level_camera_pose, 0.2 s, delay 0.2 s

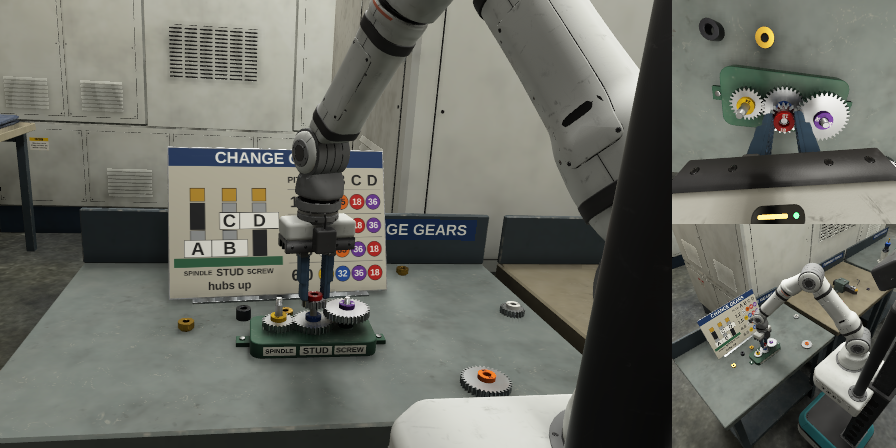R -14 355 835, 0 100 0, 94 0 35, 25. Base. Camera 1306, 2 28 96, 100 -6 0
R496589459500600500594500535025 B500500500

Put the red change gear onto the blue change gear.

R496591459500600500594500535015
